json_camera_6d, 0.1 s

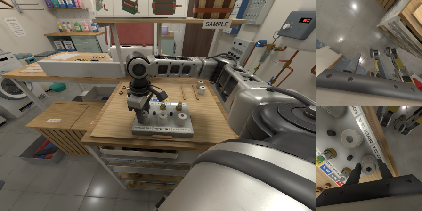R -59 43 436, 0 75 66, -32 62 -71, 48. L -354 168 201, 0 75 66, 93 -24 28, 50. Base. Head -40 41. Camera 402, 0 -75 -66
{"right": {"position": [-0.059, 0.043, 0.436], "rotation": [0.947, 0.214, -0.241, -0.323, 0.623, -0.713], "gripper": 0.048}, "left": {"position": [-0.354, 0.168, 0.201], "rotation": [-0.368, -0.614, 0.698, 0.930, -0.244, 0.276], "gripper": 0.050}, "base": [0.000, 0.000, 0.000], "head": [-0.701, 0.722]}

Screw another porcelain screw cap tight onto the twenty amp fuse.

{"right": {"position": [-0.059, 0.043, 0.436], "rotation": [1.000, -0.001, 0.003, 0.003, 0.658, -0.753], "gripper": 0.031}, "left": {"position": [-0.354, 0.168, 0.201], "rotation": [-0.369, -0.614, 0.698, 0.930, -0.244, 0.277], "gripper": 0.050}, "base": [0.000, 0.000, 0.000], "head": [-0.701, 0.722]}
